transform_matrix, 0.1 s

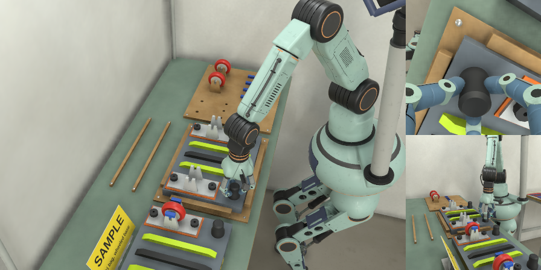R 335 283 57, 1 -1 -100, 97 -26 2, 24, tips 0 -19 145, 17 11 145, -18 11 146. Base. Camera 384 1141 1074, 5 -73 -68, -100 -7 1
matrix: 0.257 0.966 0.014 0.335 0.966 -0.257 -0.006 0.283 -0.003 0.015 -1.000 0.057; gripper: 0.024; thumb: 0.000 -0.019 0.145; index: 0.017 0.011 0.145; middle: -0.018 0.011 0.146
base: 0.000 0.000 0.000

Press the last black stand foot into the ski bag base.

matrix: 0.258 0.966 0.011 0.335 0.966 -0.258 -0.008 0.283 -0.005 0.012 -1.000 0.044; gripper: 0.034; thumb: 0.000 0.017 0.119; index: -0.025 -0.014 0.104; middle: 0.026 -0.014 0.103
